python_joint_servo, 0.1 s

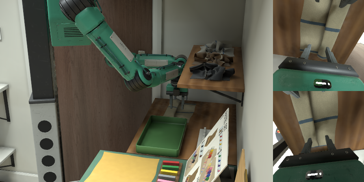R joints 36 3 -60 66 31 -84 -18, 562 18 857, 1 0 -100, 93 -37 1, 48. L joints 24 1 -18 68 8 -89 -94, 614 140 858, 2 -1 -100, -93 36 -2, 52. Torso joints 882. Base. Camera 113 -1744 1629, 12 93 -35, 99 -13 -1
right.servo_j([0.624, 0.059, -1.044, 1.150, 0.546, -1.462, -0.319])
right.gripper.move(0.048)
left.servo_j([0.420, 0.010, -0.322, 1.187, 0.143, -1.560, -1.645])
left.gripper.move(0.052)
torso.move(0.882)
base.move(0.000, 0.000, 0.000)

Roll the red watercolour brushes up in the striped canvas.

right.servo_j([0.601, 0.072, -1.093, 1.214, 0.441, -1.447, -0.241])
right.gripper.move(0.075)
left.servo_j([0.344, 0.034, -0.317, 1.293, 0.144, -1.477, -1.644])
left.gripper.move(0.075)
